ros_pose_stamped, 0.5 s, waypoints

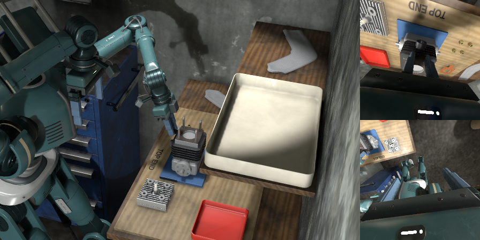R 311 -166 527, 0 0 -100, 0 -100 0, 110. L 409 254 171, 31 -1 -95, 0 100 -1, 25. Base. Camera 799 -1071 1240, -21 77 -60, 96 29 3
right_pose: {position: {x: 0.3109, y: -0.1664, z: 0.5270}, orientation: {x: -1.000, y: 0.000, z: 0.000, w: 0.000}}
right_gripper: {position: 0.1100}
left_pose: {position: {x: 0.4086, y: 0.2540, z: 0.1705}, orientation: {x: -0.003, y: 0.987, z: -0.003, w: 0.159}}
left_gripper: {position: 0.0251}
base: {forward: 0.0000, left: 0.0000, turn_left: 0.000}

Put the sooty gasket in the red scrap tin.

right_pose: {position: {x: 0.3111, y: -0.1665, z: 0.5271}, orientation: {x: -1.000, y: 0.000, z: 0.000, w: 0.000}}
left_pose: {position: {x: 0.4094, y: 0.2501, z: 0.2386}, orientation: {x: -0.003, y: 0.987, z: -0.003, w: 0.159}}
left_gripper: {position: 0.0206}
base: {forward: 0.0000, left: -0.0001, turn_left: 0.000}
